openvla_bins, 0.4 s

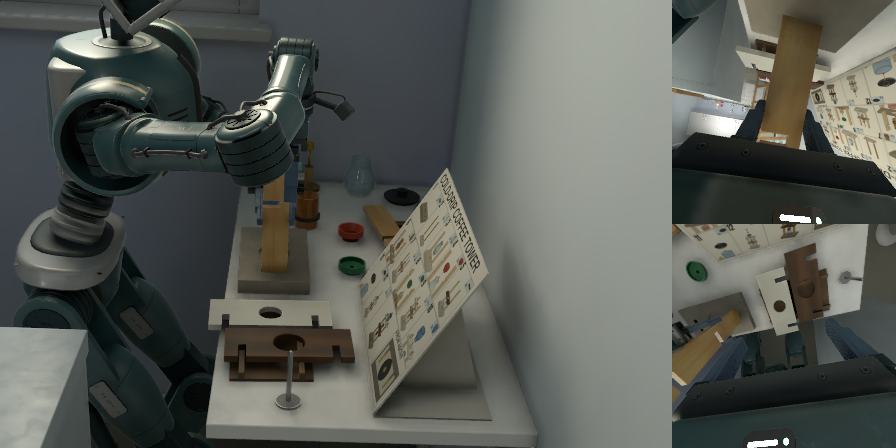R -76 -73 1547, -6 90 42, 3 43 -90, 110. L -115 -12 1771, 3 82 -57, 100 2 8, 49. Base. Camera 890, 6 -90 -42

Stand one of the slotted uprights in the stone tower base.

128 128 128 128 128 128 255 129 119 124 128 128 128 88 128 128 128
